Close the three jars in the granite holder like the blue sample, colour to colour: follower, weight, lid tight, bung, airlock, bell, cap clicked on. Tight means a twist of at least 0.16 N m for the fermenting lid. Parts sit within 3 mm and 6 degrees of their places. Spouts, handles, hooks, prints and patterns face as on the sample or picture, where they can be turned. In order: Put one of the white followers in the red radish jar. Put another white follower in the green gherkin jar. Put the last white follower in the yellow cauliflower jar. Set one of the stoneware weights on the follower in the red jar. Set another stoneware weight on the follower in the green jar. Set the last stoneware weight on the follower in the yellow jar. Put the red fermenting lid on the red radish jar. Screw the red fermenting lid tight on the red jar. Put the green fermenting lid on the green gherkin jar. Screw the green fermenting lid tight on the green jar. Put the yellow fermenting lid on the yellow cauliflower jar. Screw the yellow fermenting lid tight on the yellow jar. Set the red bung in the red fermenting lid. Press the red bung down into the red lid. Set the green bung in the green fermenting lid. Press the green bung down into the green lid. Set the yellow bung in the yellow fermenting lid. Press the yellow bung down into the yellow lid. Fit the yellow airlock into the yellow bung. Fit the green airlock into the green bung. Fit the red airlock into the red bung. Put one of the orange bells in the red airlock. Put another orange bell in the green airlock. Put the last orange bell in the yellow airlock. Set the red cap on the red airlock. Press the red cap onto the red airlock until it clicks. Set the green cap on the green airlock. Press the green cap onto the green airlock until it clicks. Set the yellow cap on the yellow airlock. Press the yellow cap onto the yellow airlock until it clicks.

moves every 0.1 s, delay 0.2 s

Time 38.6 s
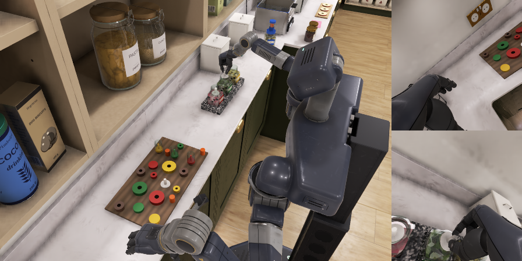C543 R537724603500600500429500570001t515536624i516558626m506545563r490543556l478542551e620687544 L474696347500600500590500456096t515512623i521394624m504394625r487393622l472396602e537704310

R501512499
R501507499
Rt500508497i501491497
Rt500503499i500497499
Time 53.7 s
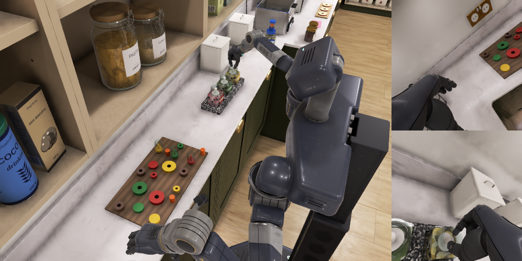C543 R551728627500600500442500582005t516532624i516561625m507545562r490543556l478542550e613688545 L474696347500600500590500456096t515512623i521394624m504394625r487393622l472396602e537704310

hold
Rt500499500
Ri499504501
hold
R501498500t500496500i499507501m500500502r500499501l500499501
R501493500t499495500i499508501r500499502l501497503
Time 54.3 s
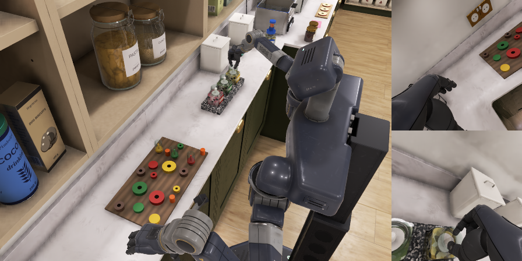C543 R551728627500600500442500582005t516532624i516561625m507545562r490543556l478542550e613688545 L474696347500600500590500456096t515512623i521394624m504394625r487393622l472396602e537704310

R500485498t499494500i499509501m500500505r500498506l500499504
R498476492500499500500t499496501i499508501m500497506r500499504l501498504e503488501
R496470484500497500500t499495500i500504500m499499507r500499507l501499506e507487500
R490480470500494500500t500488501i501509500m499500505l501499504e515494496
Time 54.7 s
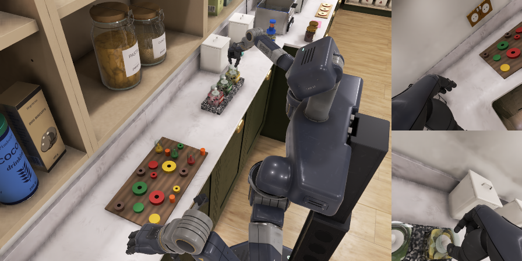C543 R550722626500600500442500581015t515527624i515570626m507544568r490541561l478540555e613686546 L474696347500600500590500456096t515512623i521394624m504394625r487393622l472396602e537704310

R484494456500492501500t500489500m500501504r500499503
R482503450500491500500i500506500r500500502l500500501
R482505450500490500500r500500501e514510494
R482506450499490500500e510509495
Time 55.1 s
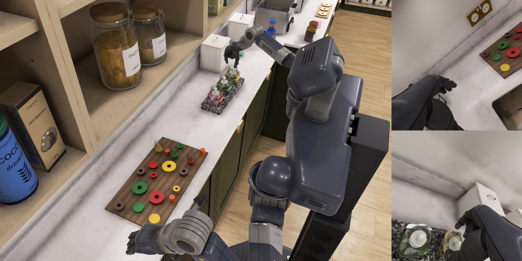C543 R543717609500600501433499574030t515516624i515578626m506543573r490540565l479539559e621686543 L474696347500600500590500456096t515512623i521394624m504394625r487393622l472396602e537704310

R482506450499490500500e509508495
R481506450499490500500e504507497
R482505450499491500500e502506498
R482505450500491500500e500506499
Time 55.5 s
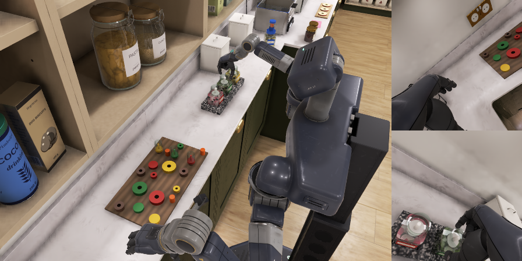C543 R535720587500600500422500563031t515515624i515579626m507544574r490540566l478539559e625690541 L474696347500600500590500456096t515512623i521394624m504394625r487393622l472396602e537704310

R482505450500490501500e497505500
R482506450499490501500e494504501
R482506450499490500500
R482505451500490500500
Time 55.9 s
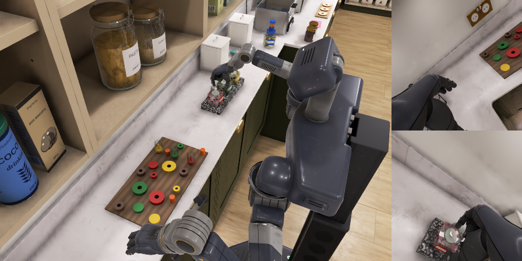C543 R526723565500600500414500551031t515515624i515579626m507544574r490540566l478539559e624692541 L474696347500600500590500456096t515512623i521394624m504394625r487393622l472396602e537704310

R482505451500490500500e485502505
R481506450499490500500e482501506
R482505451499491500500e479501506
R482505451500491500500
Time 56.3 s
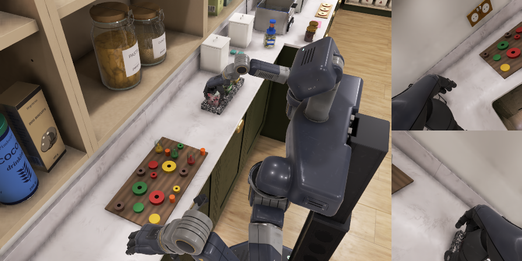C543 R518725543500600500407500537031t515515624i515579626m507544574r490540566l478539559e618694543 L474696347500600500590500456096t515512623i521394624m504394625r487393622l472396602e537704310

R482506451500490500500
R482506450500490500500e468502505
R482505450500490501500e466500504
R482505451500490501500e463501502
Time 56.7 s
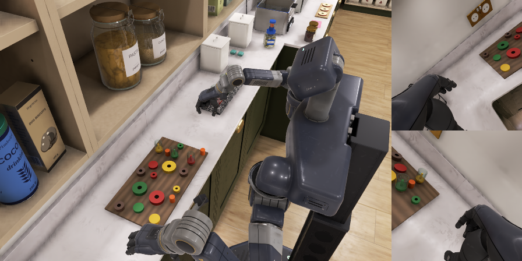C543 R509728520500600500403500523031t515515624i515579626m507544574r490540566l478539559e605695545 L474696347500600500590500456096t515512623i521394624m504394625r487393622l472396602e537704310

R482506451499491500500e459502499
R482505451499491500500e456501496
R482505451500490500500e456501494
R483505451500490500500e455502490
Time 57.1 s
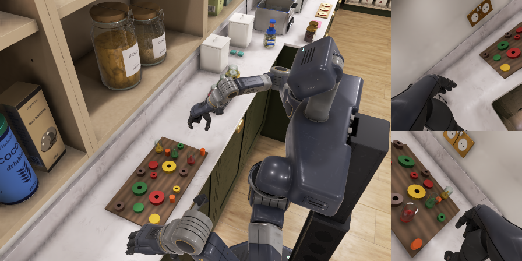C543 R500731498500600500400500508031t515515624i515579626m507544574r490540566l478539559e587695545 L474696347500600500590500456096t515512623i521394624m504394625r487393622l472396602e538704310

R483505451500490501500e456501487
R482506451500491501500e456501484
R483507452500491500500e457502480
R486512459500492500500e467504482
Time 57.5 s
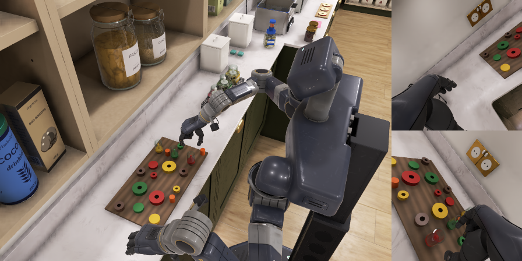C543 R491734473500600500400500491031t515515624i515579626m507544574r490540566l478539559e566695540 L474696347500600500590500456096t515512623i521394624m504394625r487393622l472396602e538704310

R489518468499494501500
R494518483499496501500
R500515495
R502508500
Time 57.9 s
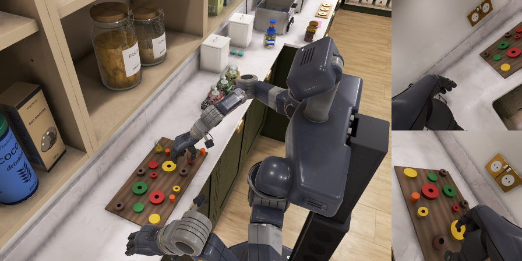C543 R486741462500600500401500483031t515515624i515579626m507544574r490540566l478539559e555698532 L473696347500600500590500456096t515512623i521394624m504394625r487393622l472396602e538704310

hold
hold
hold
hold
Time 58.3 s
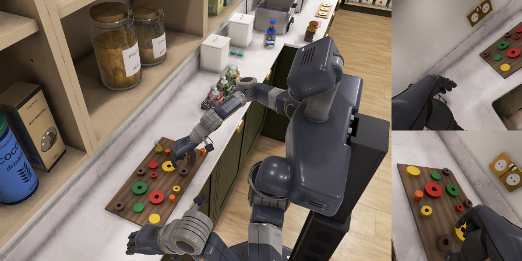C543 R486743462500600500401500483031t515515624i515579626m507544574r490540566l478539559e556700532 L474696347500600500590500456096t515512623i521394624m504394625r487393622l472396602e538704310

hold
R502499502
hold
hold
hold
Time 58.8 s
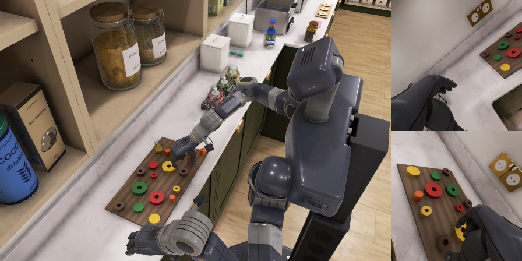C543 R486743462500600500401500483031t515515624i515579626m507544574r490540566l478539559e556700532 L474696347500600500590500456096t515512623i521394624m504394625r487393622l472396602e538704310

R501506501
R501512501
R501518501
R501521501e504509499
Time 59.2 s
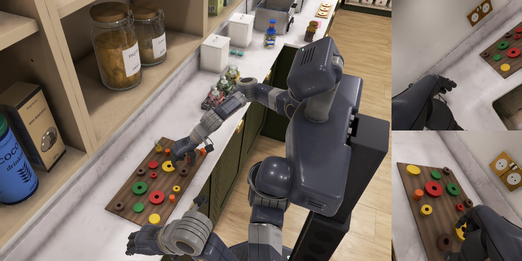C543 R486745462500600500401500483031t515515624i515579626m507544574r490540566l478539559e557701532 L474696347500600500590500456096t515512623i521394624m504394625r487393622l472396602e538704310

R502518500
R502513501
R501510501
R501507500
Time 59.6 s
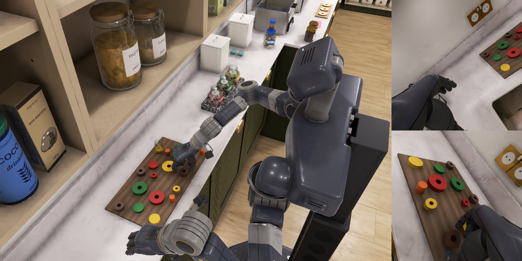C543 R486754462500600500401500483031t515515624i515579626m507544574r490540566l478539559e558705532 L474696347500600500590500456096t515512623i521394624m504394625r487393622l472396602e538704310

R501503500
hold
hold
R502500500
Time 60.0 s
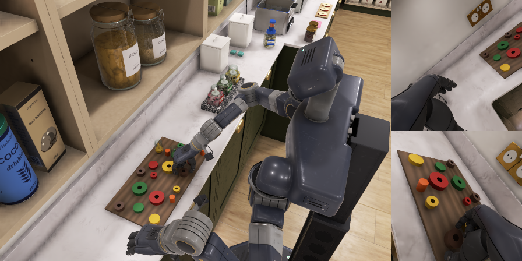C543 R486755462499600500401499483031t515515624i515579625m507544574r490540566l478539559e559706531 L474696347500600500590500456096t515512623i521394624m504394625r487393622l472396602e538704310

R502498500
R501495500
R501493500t500505500i500496500
Ri500495500
Rt500505500i500494500
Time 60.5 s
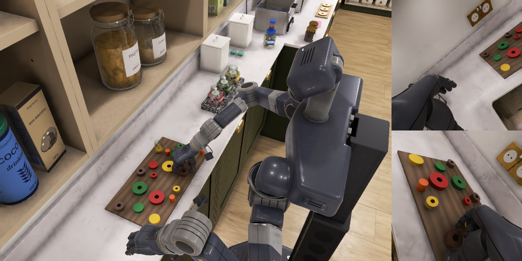C543 R486754462500600500401500483031t515515624i515579626m507544574r490540566l478539559e558705531 L473696347500600500590500456096t515512623i521394624m504394625r487393622l472396602e537704310

Rt500504500i500494500
Rt500504500i500494500
Ri500494500
Rt499500500i500499500
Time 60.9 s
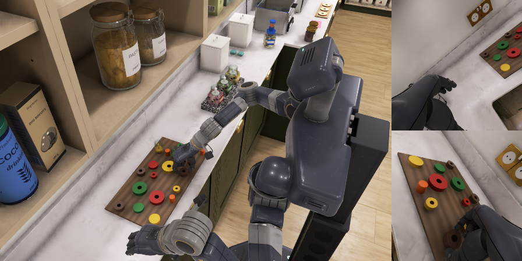C543 R486753462500600500401500483021t515521624i515572626m507544574r490540566l478539559e558705531 L474696347500600500590500456096t515512623i521394624m504394625r487393622l472396602e538704310

Rt500504499i501495499
Rt500508499i501491498m500500498r500500497l501501498
Rt501512498i501488497m500500497
Rm500500497r500500497l501501497
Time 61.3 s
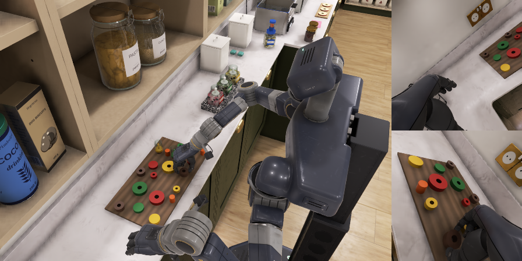C543 R486753462500600500401500483020t515522624i515570626m507544574r490540566l478539559e558705531 L474696347500600500590500456096t515512623i521394624m504394625r487393622l472396602e538704310

R502498501t501512497i502488497m500500497r500500497
R502493501m500500497l500500498
R501485501m500500497r500500497l500500498
R501474502500501500500e494484503
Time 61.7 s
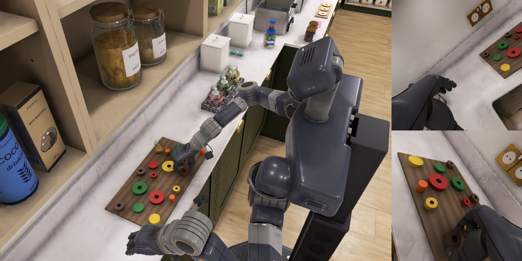C543 R486752462500600500401500483018t515523624i515569625m507544570r490541562l479540556e558705532 L474696347500600500590500456096t515512623i521394624m504394625r487393622l472396602e538704310

R503465505t501512498i501488497m500500497r500501497l500501498e495479505
R505461511500502500500e501480508
R507462519500504500500m500500497r500501497l500501498e507482510
R511467529500507500500e516484514
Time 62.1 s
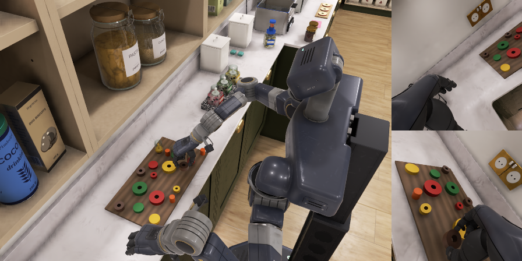C543 R487740464500600500401500485018t515523624i515569625m507544566r490541559l478540553e557697534 L474696347500600500590500456096t515512623i521394624m504394625r487393622l472396602e538704310

R514474539500509500500e526489517
R516483546500511500500m500501499r500501499l500501499e534494518
R517491549500511500500e538496516
R517495550500511500500
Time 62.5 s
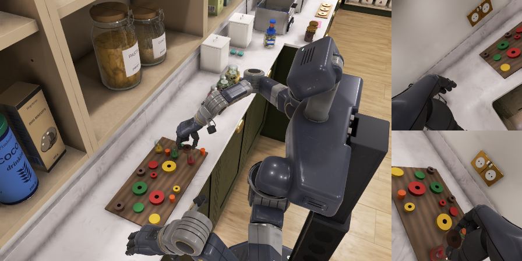C543 R491727478500600500400500496018t515523624i515569625m507544564r490542557l478541552e568692541 L474696347500600500590500456096t515512623i521394624m504394625r487393622l472396602e538704310

R517496550500512500500
R517497550500512500500e540502507
R517497550500512500500e539499505
R517496550500512499500
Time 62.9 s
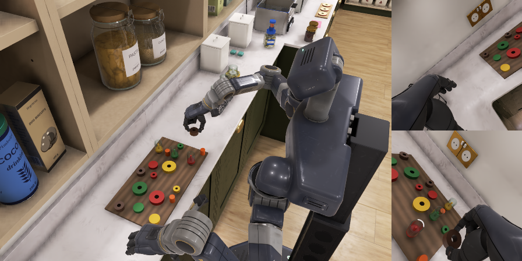C543 R499725500499600500401499514019t515523624i515569625m507545563r490542556l478542551e587693546 L474696347500600500590500456096t515512623i521394624m504394625r487393622l472396602e537704310

R517496550500511499500
R517497550501511500500
R517497550501512500500e528499498
R517496550500512500500e525496498
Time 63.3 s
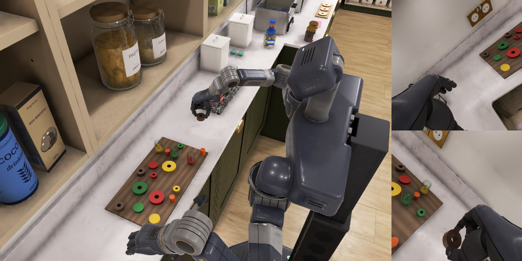C543 R506723523500600499405500532019t515523624i515569625m507545563r490542556l478542551e602694546 L474696347500600500590500456096t515512623i521394624m504394625r487393622l472396602e537704310

R517496550500512500500e521498497
R517496550501512500500e518499497
R517496549501512500500e515499497
R517496549500511500500e511496498
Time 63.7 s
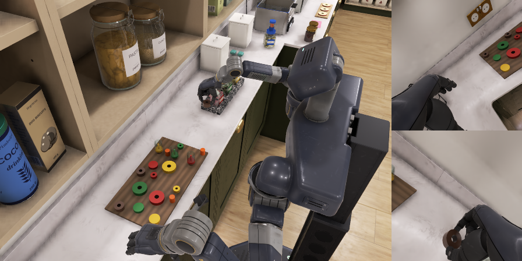C543 R513722546500600500413500549019t515523624i515569625m507545563r490542556l478542551e612693545 L474696347500600500590500456096t515512623i521394624m504394625r487393622l472396602e537704310

R517497549500511500500e509497498
R516497545500511500500e506497499
R513497539501510500500e503496500
R510497528501507500500e502498500
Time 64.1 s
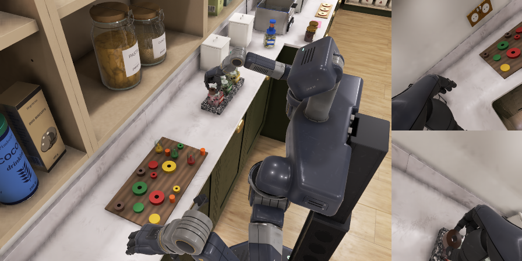C543 R521721568500600499423500563019t515523624i515569625m507545563r490542556l478542551e617692544 L474696347500600500590500456096t515512623i521394624m504394625r487393622l472396602e538704310

R506498517501504500500e501499500
R503499507e501500500
Re501499500
R501499499
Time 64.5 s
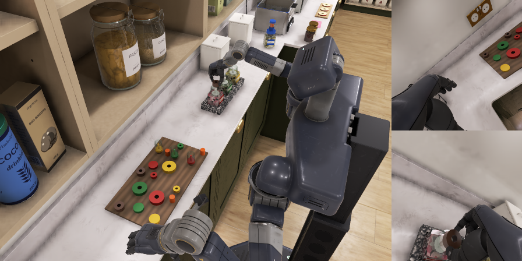C543 R524720579500600500429500570019t515523624i515569625m507545563r490542556l478542551e617691544 L474696347500600500590500456096t515512623i521394624m504394625r487393622l472396602e538704310

hold
hold
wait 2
R501499498
hold
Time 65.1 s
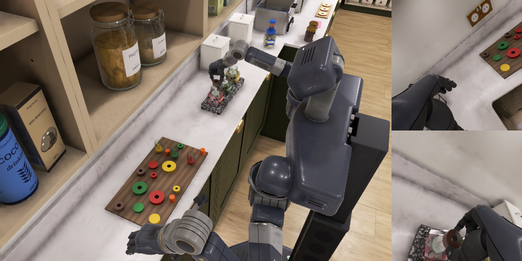C543 R524720579500600500429500570019t515523624i515569625m507545563r490542556l478542551e617690544 L474696347500600500590500456096t515512623i521394624m504394625r487393622l472396602e538704310

hold
hold
R500503500
R500507501
R500508500
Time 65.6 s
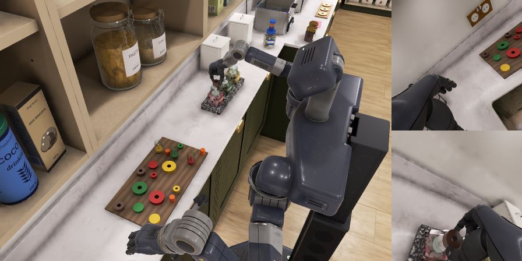C543 R524720579500600500429500570019t515523624i515569625m507545563r490542556l478542551e617691544 L474696347500600500590500456096t515512623i521394624m504394625r487393622l472396602e538704310

R501508500
R501508499
R501507499
hold
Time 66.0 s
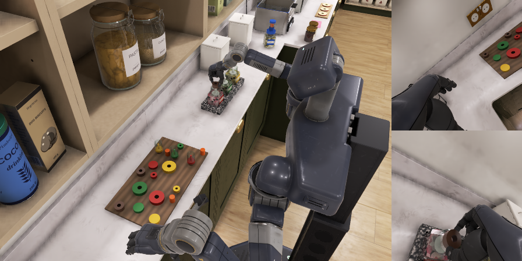C543 R524724579500600500429500570019t515523624i515569625m507545563r490542556l478542551e617693543 L474696347500600500590500456096t515512623i521394624m504394625r487393622l472396602e538704310

R501501500t499509498i501491498
Rt500503500i501497500
Rt500499500i500501500
Rt500498500i500502500
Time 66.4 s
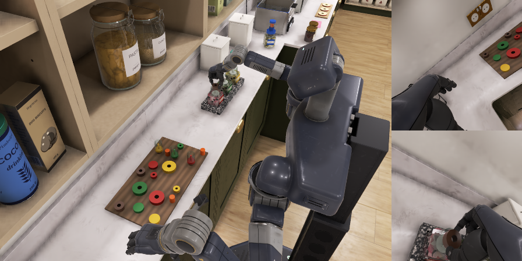C543 R524726579500600500429500570019t515523624i515569625m507545563r490542556l478542551e617694543 L474696347500600500590500456096t515512623i521394624m504394625r487393622l472396602e538704310

Rt501497500i500503500
Rt500496500i500504500
Rt500496500i500506500m500499505r500500503l501498502
Rm500500506r500499504l500499503
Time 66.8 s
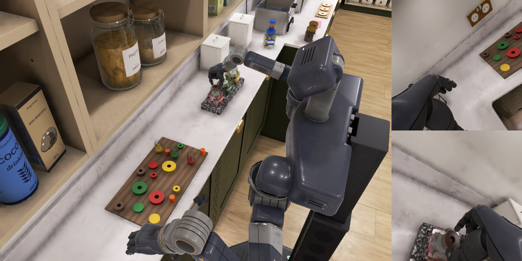C543 R524726579500600500429500570023t516520624i515572626m507545563r490542556l478542551e617694543 L474696347500600500590500456096t515512623i521394624m504394625r487393622l472396602e538704310

Rm499500506r500500505l501498505
Rm499500506r500500504l500499503
Rr500500504l501498503
Rm500500503r500500502l501499503
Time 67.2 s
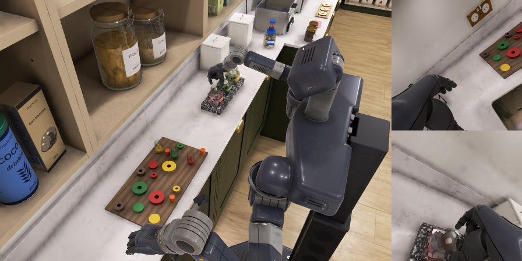C543 R524726579500600500429500570029t515517624i515577626m506544570r490542561l478540555e617694543 L474696347500600500590500456096t515512623i521394624m504394625r487393622l472396602e538704310

Rr500500502
Rm500500501
Rr500499501l500500501
R501498499t500498500i500502500r500499501
R501492499
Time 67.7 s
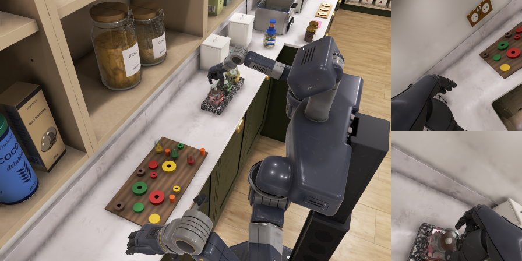C543 R524726579500600500429500570029t515516624i515577626m506544574r490542565l479539559e617694543 L474696347500600500590500456096t515512623i521394624m504394625r487393622l472396602e538704310

R501486498r500499501
R498483488499498500500
R494483474499496500500e498490503
R490492461500494500500e498494502
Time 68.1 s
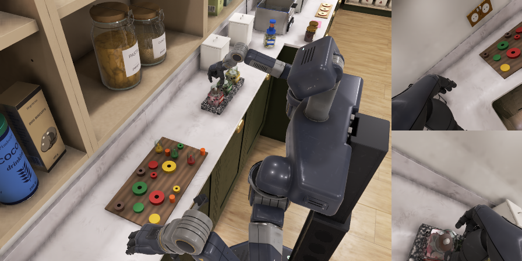C543 R523721577500600500428500569031t515515624i515579626m506544574r490540566l479539559e617692544 L474696347500600500590500456096t515512623i521394624m504394625r487393622l472396602e538704310

R488502452500493500500e495502501
R487507448500492500500e492506501
R487508448500491500500e490504502
R487508449500491500500e485505502
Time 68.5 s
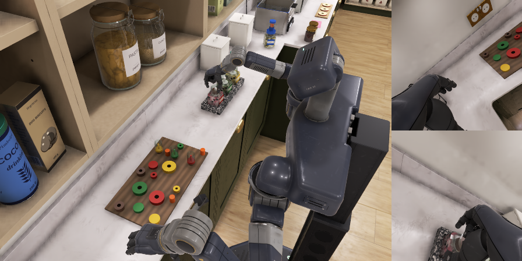C543 R518720557500600500421500561032t515515624i515579626m506544574r490540566l479539559e615691544 L474696347500600500590500456096t515512623i521394624m504394625r487393622l472396602e537704310

R486508449499492500500e481505503
R484508449499492500500e476503504
R482508451500492500500e472502504
R479507452500491500500e464501502
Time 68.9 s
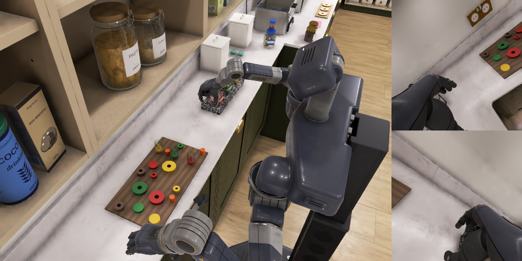C543 R511724534500600500414500551032t515515624i515579626m506544574r490540566l479539559e606693546 L474696347500600500590500456096t515512623i521394624m504394625r487393622l472396602e537704310

R476507453500491500500e459502500
R473508455500492501500e457501498
R471508457499492501500e455500494
R468507459499492500500e453501491
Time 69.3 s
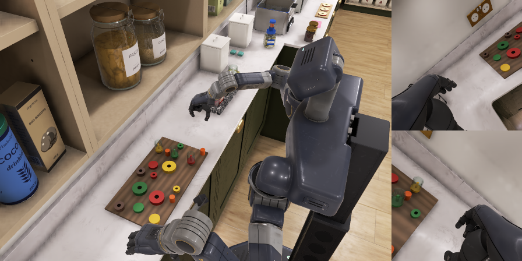C543 R500728513500600500408500539032t515515624i515579626m506544574r490540566l479539559e589693546 L474696347500600500590500456096t515512623i521394624m504394625r487393622l472396602e537704310

R466507460500492500500e452501487
R464507462500492501500e455501484
R462507465500492501500e457500481
R461507467500492501500e459499479
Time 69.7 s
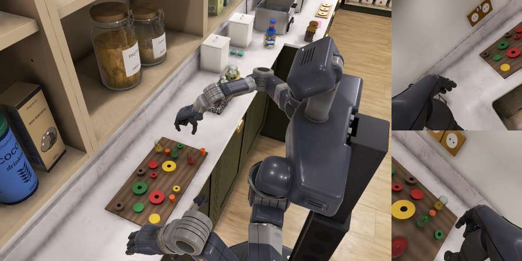C543 R484731495500600500404500527032t515515624i515579626m506544574r490540566l479539559e568693541 L474696347500600500590500456096t515512623i521394624m504394625r487393622l472396602e538704310

R460506468500492501500e461499476
R459506469500493501500e463497474
R458506469500493501500
R458506469500492501500
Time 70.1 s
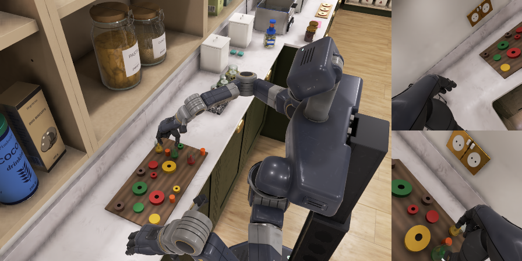C543 R463735478500600500401500514032t515515624i515579626m506544574r490540566l479539559e549692530 L474696347500600500590500456096t515512623i521394624m504394625r487393622l472396602e538704310

R459506470499492501500
R462507473499493501500
R468508477500495501500e477496468
R481510486500497501500e487500479
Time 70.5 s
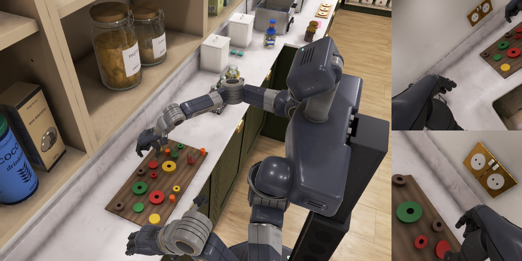C543 R445739465501600500400501503032t515515624i515579626m506544574r490540566l479539559e535693514 L473696347500600500590500456096t515512623i521394624m504394625r487393622l472396602e538704310

R493510496e496505491
R499507501
hold
hold
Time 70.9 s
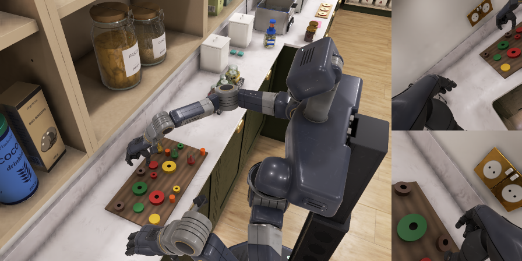C543 R441743462500600500400500501032t515515624i515579626m506544574r490540566l479539559e532693509 L474696347500600500590500456096t515512623i521394624m504394625r487393622l472396602e538704310

hold
hold
hold
hold
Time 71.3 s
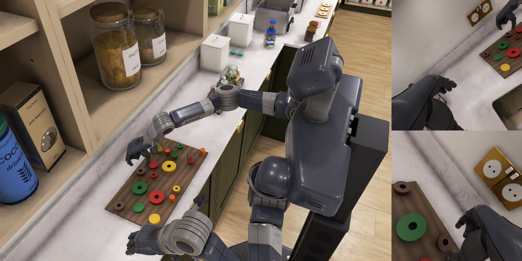C543 R441743462500600500400500501032t515515624i515579626m506544574r490540566l479539559e532693509 L474696347500600500590500456096t515512623i521394624m504394625r487393622l472396602e538704310

R502499502
hold
R502499501
hold
hold
